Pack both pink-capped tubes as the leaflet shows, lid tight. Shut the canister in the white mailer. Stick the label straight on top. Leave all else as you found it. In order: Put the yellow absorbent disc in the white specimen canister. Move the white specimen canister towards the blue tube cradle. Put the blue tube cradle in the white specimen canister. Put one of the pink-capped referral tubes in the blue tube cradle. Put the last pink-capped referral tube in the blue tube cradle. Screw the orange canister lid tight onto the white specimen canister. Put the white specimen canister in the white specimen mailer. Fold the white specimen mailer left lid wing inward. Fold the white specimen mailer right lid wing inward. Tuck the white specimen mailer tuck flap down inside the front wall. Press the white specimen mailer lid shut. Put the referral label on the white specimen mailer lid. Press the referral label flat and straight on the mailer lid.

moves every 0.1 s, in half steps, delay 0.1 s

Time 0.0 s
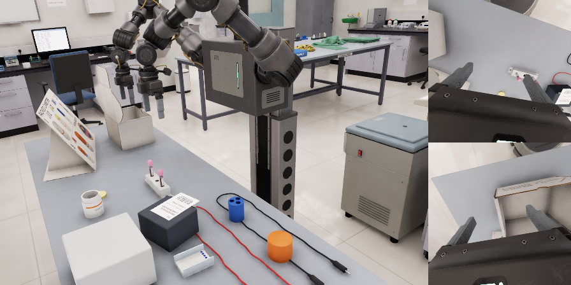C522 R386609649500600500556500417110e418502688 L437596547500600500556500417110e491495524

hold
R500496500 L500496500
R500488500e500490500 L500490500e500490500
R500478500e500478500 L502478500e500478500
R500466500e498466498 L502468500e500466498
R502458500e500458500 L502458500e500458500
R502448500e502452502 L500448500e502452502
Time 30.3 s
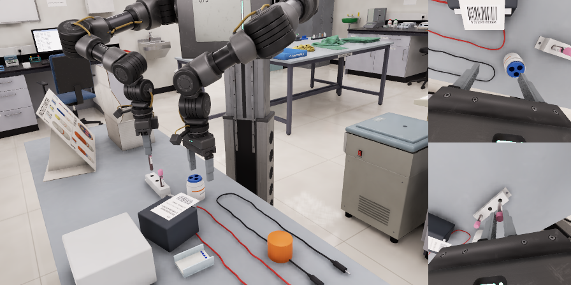C522 R437615511500600499490501599015e388518530 L484622471500600500430500572085e538521458

R602440445501472502500e594440420 L585476393500410500500
R600444441500470500500 L586482395500410500500e590492478
R596452441500466500500 L584496405500406500500e580502485
R595456440500464500500e599456448 L579500407500404500500
R593476445500464500500e605460455 L585520411500402500500
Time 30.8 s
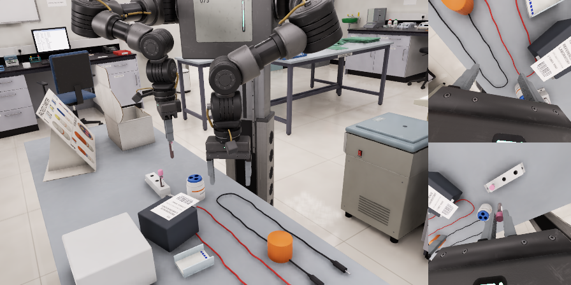C522 R461601497500600500464500593015e412506513 L505618445500600500400500499085e560521453

R587490450500468500500e591474464 L592528406499402498500
R563512469500478500500e564500477 L589538405499402498500
R532526488 L574536410498412501500
R508528498 L546532426498444501500
R500518500 L521522443497478499500
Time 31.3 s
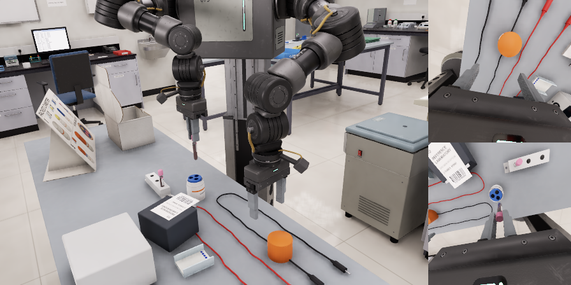C522 R477602488499600500447499585015e427505508 L526626421499600500432500427085e569528454

L508516462
L504510476
L503506487
R503500501
hold
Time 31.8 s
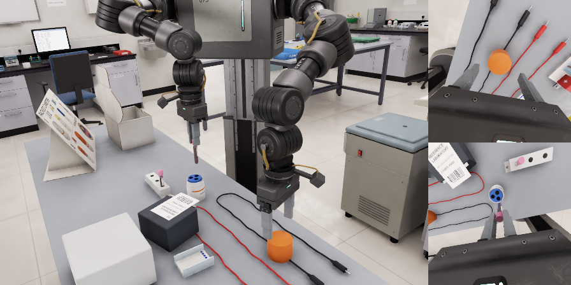C522 R477604488500600500448500585015e427506508 L528629414500600500435500424085e563530454

hold
hold
hold
R496522496
R493542490
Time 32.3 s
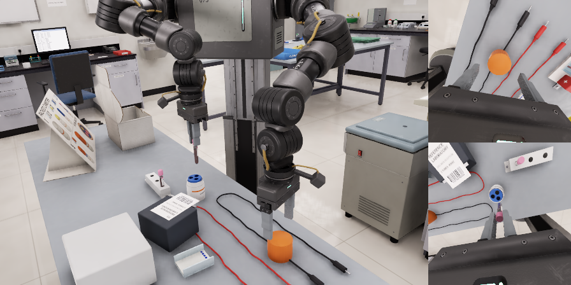C522 R477604488500600500448500585015e427507508 L528629414500600500435500424085e563530454

R492548493
R496534497
R500526500
R501526502
R500540500
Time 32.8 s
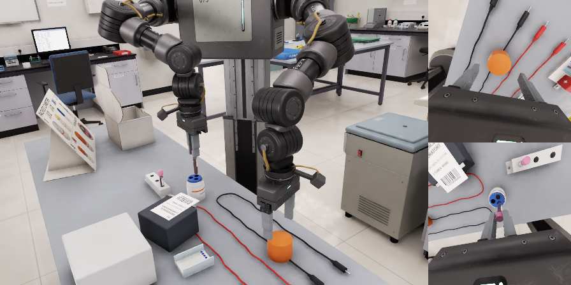C522 R476614487500600500447500585015e428514508 L528629414500600499435500424085e563530454

R500556500
R500566500
R498564501
R498540501
R501516502
